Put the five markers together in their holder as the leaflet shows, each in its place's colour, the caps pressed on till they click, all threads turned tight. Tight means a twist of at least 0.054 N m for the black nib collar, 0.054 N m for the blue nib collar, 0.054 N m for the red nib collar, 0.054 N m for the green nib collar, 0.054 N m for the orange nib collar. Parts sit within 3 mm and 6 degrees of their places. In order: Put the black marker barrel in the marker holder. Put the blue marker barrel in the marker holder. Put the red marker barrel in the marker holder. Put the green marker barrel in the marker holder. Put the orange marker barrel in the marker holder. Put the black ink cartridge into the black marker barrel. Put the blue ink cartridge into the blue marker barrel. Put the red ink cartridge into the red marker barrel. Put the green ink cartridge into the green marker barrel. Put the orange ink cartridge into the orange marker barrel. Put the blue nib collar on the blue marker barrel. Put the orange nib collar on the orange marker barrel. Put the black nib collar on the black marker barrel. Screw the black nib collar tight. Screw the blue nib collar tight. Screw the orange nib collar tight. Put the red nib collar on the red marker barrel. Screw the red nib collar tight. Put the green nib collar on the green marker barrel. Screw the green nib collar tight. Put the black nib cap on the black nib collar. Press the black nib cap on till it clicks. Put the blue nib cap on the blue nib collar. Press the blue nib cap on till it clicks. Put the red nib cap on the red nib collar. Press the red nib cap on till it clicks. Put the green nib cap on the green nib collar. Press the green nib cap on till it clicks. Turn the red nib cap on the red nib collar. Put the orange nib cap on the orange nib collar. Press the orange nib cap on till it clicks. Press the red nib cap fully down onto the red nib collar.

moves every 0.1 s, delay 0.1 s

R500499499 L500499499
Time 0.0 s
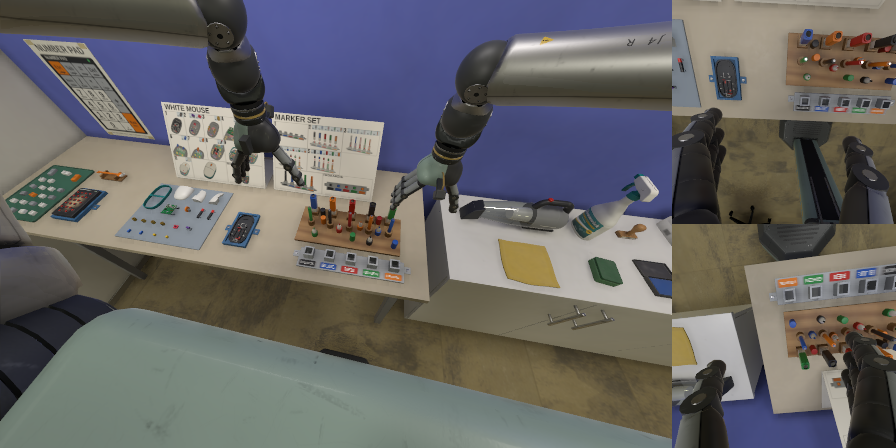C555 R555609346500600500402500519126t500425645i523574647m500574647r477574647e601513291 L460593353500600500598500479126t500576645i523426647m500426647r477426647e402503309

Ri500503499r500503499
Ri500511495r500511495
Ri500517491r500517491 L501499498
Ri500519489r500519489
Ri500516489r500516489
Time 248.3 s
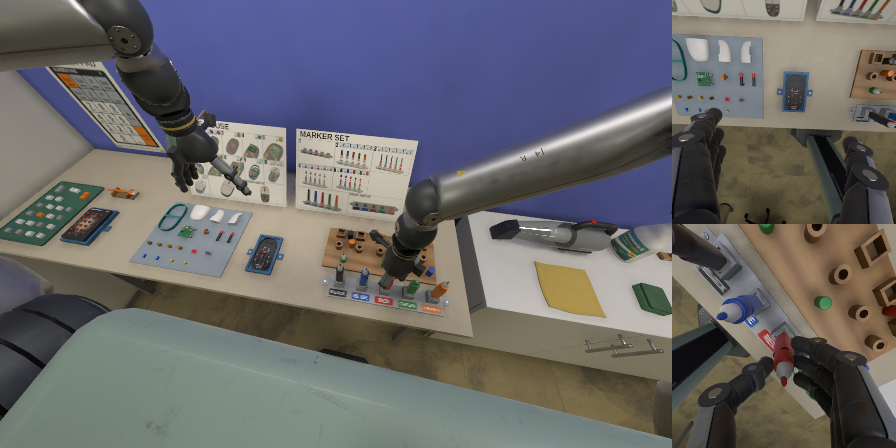C555 R538647311500600500568500574019t500481645i523516647m500518647r477516646e591523301 L429595347500600500598500479126t500576645i523426647m500426647r477426647e379513293

Ri500495500r500495500
Ri500495500r500495500
Ri500495500r500495500
Ri500495500r500495500
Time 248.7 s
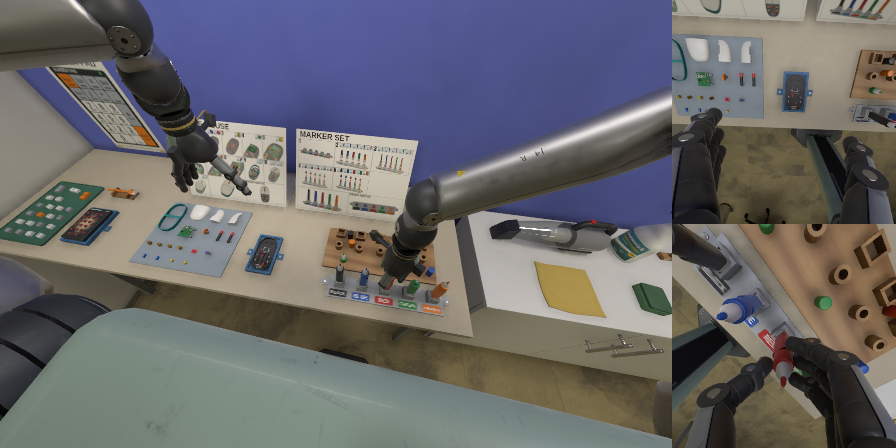C555 R538647311500600500568500574021t500479645i523510647m500518646r477510647e591523301 L429595347500600500598500479126t500576645i523426647m500426647r477426647e379513293

Rt500501500i500499500r500499500
Rt500508498i500497499m500496500r500498499
Rt500514495i500495497m500493498r500495497
Rt500517493i500492496m500490497r500493496
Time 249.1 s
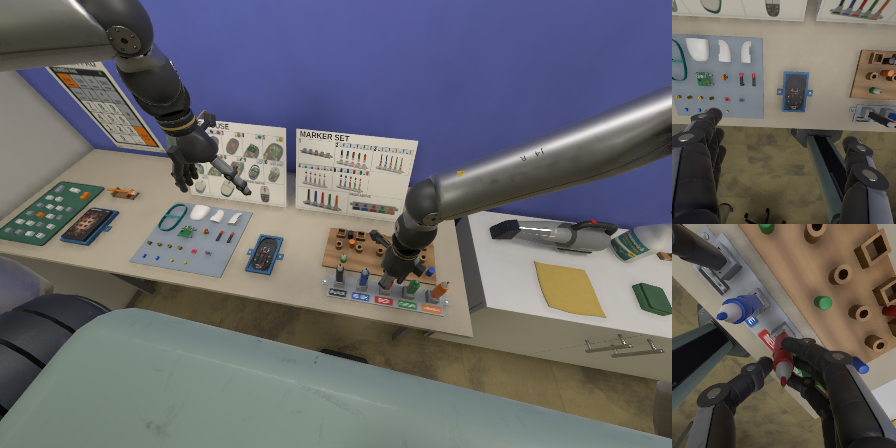C555 R538647311500600500568500574020t500480645i523506647m500518647r477507646e591523301 L429595347500600500598500479126t500576645i523426647m500426647r477426647e379513293

Rt500514494i500494497m500489496
Rt500512495m500486495r500496498
Rm500485495r500498500
Rt500510496
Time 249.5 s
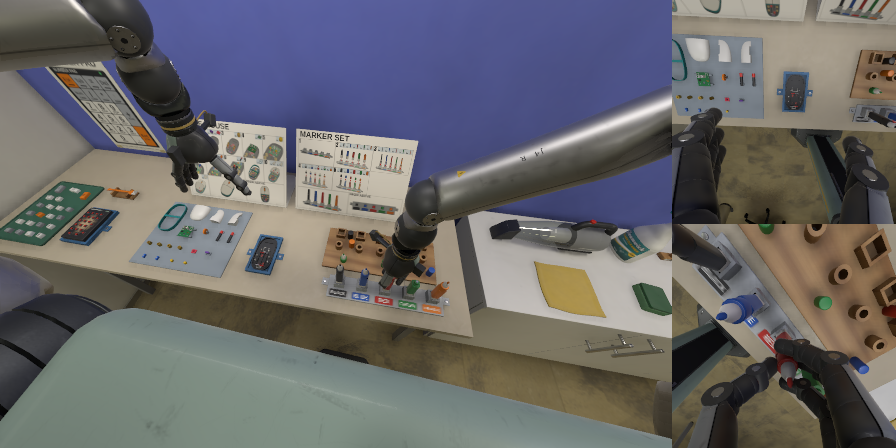C555 R538647311500600500568500574017t500486643i523499643m500520647r477500643e591523301 L429595347500600500598500479126t500576645i523426647m500426647r477426647e379513293

R501499499500504501500i500499500m500484495
R501499499500522501500r500499500
R501499499500541500500
R501499499500550500500e506509500
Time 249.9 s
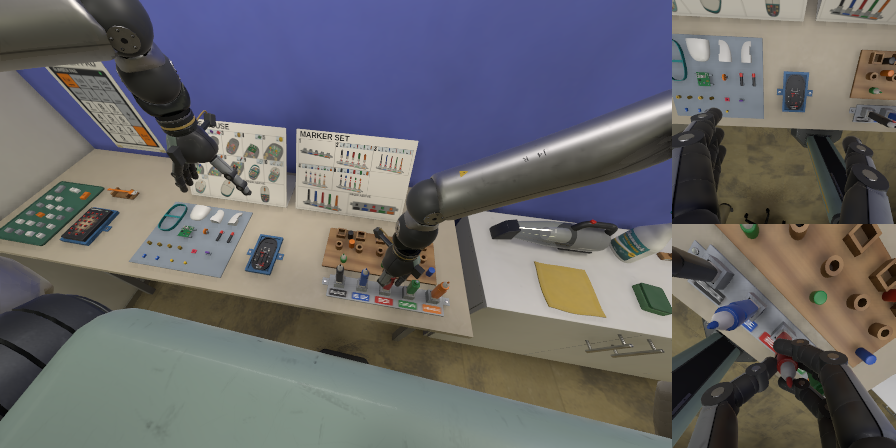C555 R538647311500600500582500557017t500485643i523498643m500520647r477499643e592524301 L429595347500600500598500479126t500576645i523426647m500426647r477426647e379513293

R501500499500553500500
R501500498500553500500
R501500498500552500500
R501500498501553500500e505510500
